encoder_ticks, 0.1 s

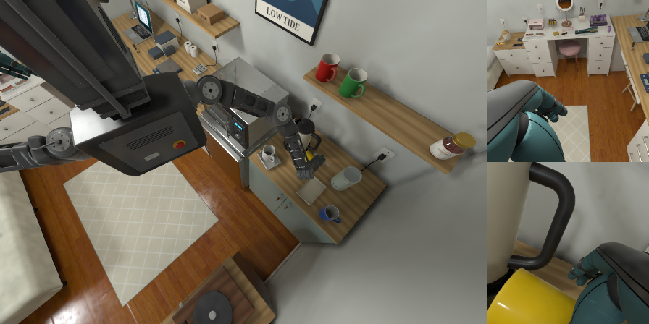R joints -39 56 -102 53 -29 -75 -119, -285 -708 956, 20 -29 -94, 11 -94 31, 96, tips 15 -9 124, 21 104 125, 4 103 126, -13 104 122. L joints 113 81 -62 128 -78 105 -88, 363 297 1565, 5 -44 -90, -81 -54 22, 96, tips 15 12 123, 21 -106 124, 4 -106 125, -13 -107 122. Torso joints 701. Base. Camera -496 -136 2000, 37 -16 -92, -47 -88 -3
1610,2688,884,2649,1713,1193,690,96,15,-9,124,21,104,125,4,103,126,-13,104,122,3334,2972,1347,3499,1164,3245,1051,96,15,12,123,21,-106,124,4,-106,125,-13,-107,122,701,0,0,2048

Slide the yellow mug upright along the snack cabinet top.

1619,2645,890,2567,1716,1239,693,96,15,-9,124,21,104,125,4,103,126,-13,104,122,3333,2972,1347,3500,1164,3245,1051,96,15,12,123,21,-106,124,4,-106,125,-13,-107,122,701,0,0,2048
